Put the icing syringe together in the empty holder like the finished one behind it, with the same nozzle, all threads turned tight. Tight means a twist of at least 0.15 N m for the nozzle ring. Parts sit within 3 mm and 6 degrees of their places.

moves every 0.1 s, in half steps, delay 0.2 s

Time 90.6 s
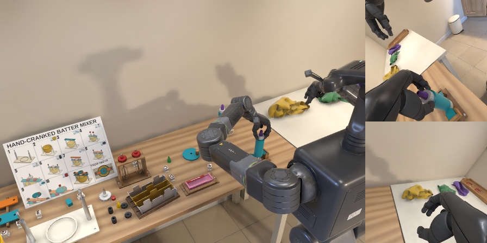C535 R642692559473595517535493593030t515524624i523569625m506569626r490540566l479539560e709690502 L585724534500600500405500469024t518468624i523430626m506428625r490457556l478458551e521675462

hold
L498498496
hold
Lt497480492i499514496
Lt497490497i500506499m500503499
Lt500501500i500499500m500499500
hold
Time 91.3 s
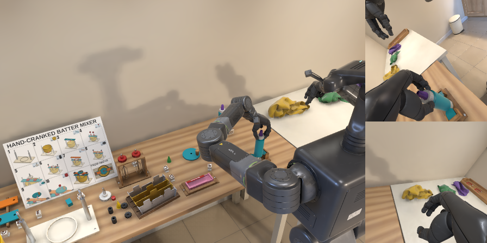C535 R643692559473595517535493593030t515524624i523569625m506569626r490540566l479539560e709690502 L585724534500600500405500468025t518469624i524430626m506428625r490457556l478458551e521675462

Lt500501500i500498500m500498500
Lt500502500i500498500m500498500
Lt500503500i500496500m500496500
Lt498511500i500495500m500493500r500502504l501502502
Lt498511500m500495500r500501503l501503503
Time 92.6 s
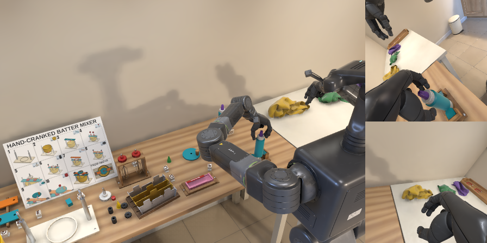C535 R643692559473595517535493593030t515524624i523569625m506569626r490540566l479539560e709690502 L585723534500600500405500469045t515483624i524423625m506423625r490459564l479461559e521675462

L497420484506500500500l501500501
L495414467516500497500r500500501e455460475
L490422450522500495500
L489440437522500495500
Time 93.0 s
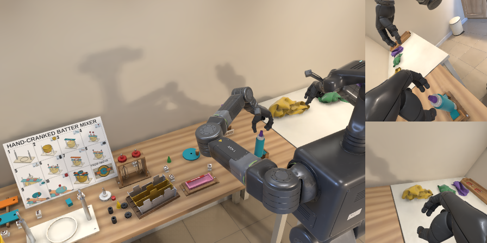C535 R643692559473595517535493593030t515524624i523569625m506569626r490540566l479539560e709690502 L585711533500600501405500469045t515483624i524423625m506423625r490460565l478461559e519669462

L489458444518500497500
L493470457514500498500
L498482475508500499500
hold
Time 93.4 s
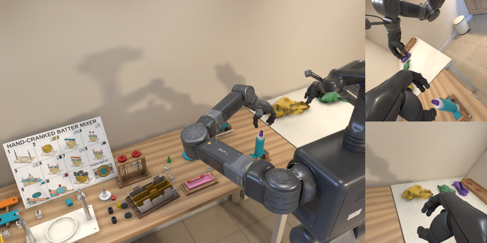C535 R642692559473595517535493593030t515524624i523569625m506569626r490540566l479539560e709690502 L583698523503599517405508469045t515483624i524423625m506423625r490460566l479461560e507664453

hold
hold
hold
hold
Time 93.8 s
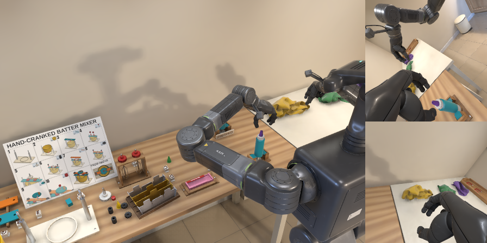C535 R643692559473595517535493593030t515524624i523569625m506569626r490540566l479539560e709690502 L583696520503598521405509469045t515483624i524423625m506423625r490460566l479461560e504663451

hold
hold
hold
hold
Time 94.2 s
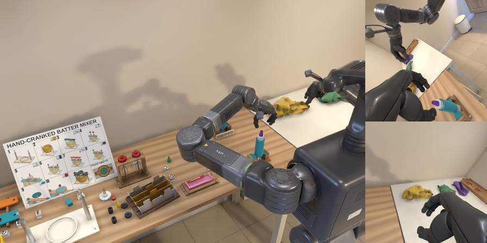C535 R642692559473595517535493593030t515524624i523569625m506569626r490540566l479539560e709690502 L583696520503598520405509469045t515483624i524423625m506423625r490460566l479461560e504663450

hold
hold
hold
hold
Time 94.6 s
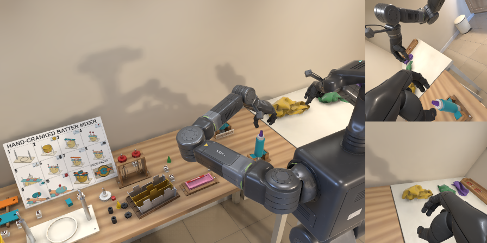C535 R643692559473595517535493593030t515524624i523569625m506569626r490540566l479539560e709690502 L583696520503598520405509469045t515483624i524423625m506423625r490460566l479461560e504663451

hold
hold
hold
hold
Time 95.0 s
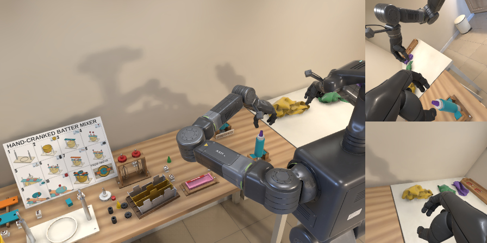C535 R643692559473595517535493593030t515524624i523569625m506569626r490540566l479539560e709690502 L583696520503598520405509469045t515483624i524423625m506423625r490460566l479461560e504663451

done
